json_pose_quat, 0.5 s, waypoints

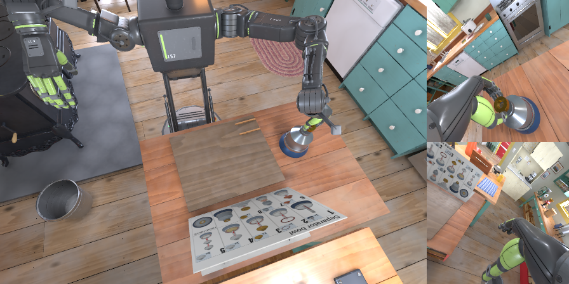R 369 -325 383, 0 0 -100, 100 0 0, 96, tips 15 -12 123, 21 106 124, 4 106 125, -13 107 122, -28 104 102. L 511 429 176, 0 0 -100, 31 -95 0, 30, tips 15 -22 124, 24 -68 126, 6 -66 125, -10 -42 56, -22 -42 51. Base. Camera 825 -18 827, -43 10 -90, 19 98 1
{"right": {"position": [0.369, -0.325, 0.383], "rotation": [0.001, -0.707, -0.707, 0.000], "gripper": 0.096, "thumb": [0.015, -0.012, 0.123], "index": [0.021, 0.106, 0.124], "middle": [0.004, 0.106, 0.125], "ring": [-0.013, 0.107, 0.122], "little": [-0.028, 0.104, 0.102]}, "left": {"position": [0.511, 0.429, 0.176], "rotation": [0.002, 0.987, 0.159, -0.002], "gripper": 0.030, "thumb": [0.015, -0.022, 0.124], "index": [0.024, -0.068, 0.126], "middle": [0.006, -0.066, 0.125], "ring": [-0.010, -0.042, 0.056], "little": [-0.022, -0.042, 0.051]}, "base": [0.000, 0.000, 0.000]}

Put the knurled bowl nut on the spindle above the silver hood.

{"right": {"position": [0.369, -0.326, 0.382]}, "left": {"position": [0.509, 0.428, 0.172], "rotation": [0.001, 0.987, 0.159, -0.002], "gripper": 0.016, "thumb": [0.016, -0.040, 0.120], "index": [0.023, -0.059, 0.123], "middle": [0.006, -0.058, 0.122], "ring": [-0.010, -0.041, 0.057]}}
